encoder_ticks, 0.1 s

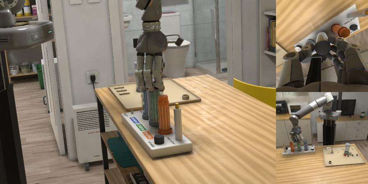R joints -25 67 -62 92 44 74 21, 638 -161 177, 0 -2 -100, -11 -99 2, 50, tips 0 -35 175, 30 26 177, 0 38 178, -30 25 177. Torso joints 893. Base. Camera 951 -1618 534, -24 94 -25, 97 23 -7
1765,2812,1339,3095,2548,2891,2281,50,0,-35,175,30,26,177,0,38,178,-30,25,177,893,0,0,2048

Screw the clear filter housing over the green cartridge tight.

1745,2862,1281,3088,2586,2957,2535,35,0,-22,172,30,26,177,0,22,175,-30,25,176,893,0,0,2048
